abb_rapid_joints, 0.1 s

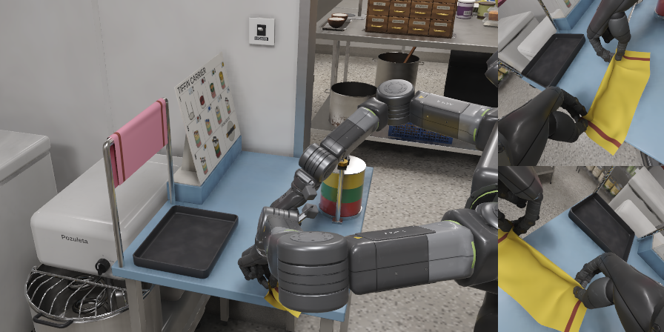R joints 95 18 -105 94 -111 61 -117, 485 13 872, -21 -5 -98, 91 36 -21, 0, tips 16 42 123, 23 55 125, 7 56 124, -10 43 56, -22 42 51. L joints 105 54 -121 113 75 -41 47, 445 181 872, -22 -10 -97, -91 37 17, 0, tips 16 -44 122, 23 -57 125, 6 -54 124, -10 -43 56, -22 -42 51. Torso joints 278. Base. Camera 15 1025 1642, 45 -77 -45, -87 -50 0
T_ROB_R: MoveAbsJ [94.8,18.3,-105.2,94.0,-111.1,60.8,-116.9], vmax, fine, tool0;
T_ROB_R: g_MoveTo 0.0;
T_ROB_R: Set_thumb [16.3,41.7,123.0];
T_ROB_R: Set_index [23.4,55.4,125.1];
T_ROB_R: Set_middle [6.8,55.8,124.2];
T_ROB_R: Set_ring [-10.4,43.0,55.6];
T_ROB_R: Set_little [-22.1,42.0,51.0];
T_ROB_L: MoveAbsJ [105.4,53.7,-121.0,113.0,75.5,-41.4,47.1], vmax, fine, tool0;
T_ROB_L: g_MoveTo 0.0;
T_ROB_L: Set_thumb [16.1,-44.4,122.0];
T_ROB_L: Set_index [23.0,-56.6,125.0];
T_ROB_L: Set_middle [5.6,-54.1,123.6];
T_ROB_L: Set_ring [-9.8,-42.7,56.2];
T_ROB_L: Set_little [-22.2,-42.3,51.3];
Set_torso [278.1];
Set_base [0.0,0.0,0.0];

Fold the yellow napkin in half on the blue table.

T_ROB_R: MoveAbsJ [94.0,17.0,-104.9,90.1,-108.4,60.5,-120.3], vmax, fine, tool0;
T_ROB_R: Set_thumb [17.1,54.0,118.2];
T_ROB_R: Set_index [21.8,48.0,122.3];
T_ROB_R: Set_middle [6.0,50.3,121.7];
T_ROB_R: Set_ring [-10.2,42.9,55.6];
T_ROB_R: Set_little [-21.7,42.0,51.0];
T_ROB_L: MoveAbsJ [104.4,52.5,-120.7,109.5,79.6,-40.8,43.1], vmax, fine, tool0;
T_ROB_L: Set_thumb [16.5,-53.7,118.3];
T_ROB_L: Set_index [21.8,-50.3,122.5];
T_ROB_L: Set_middle [5.5,-50.8,121.7];
T_ROB_L: Set_ring [-9.9,-42.9,56.0];
T_ROB_L: Set_little [-21.8,-42.1,51.5];
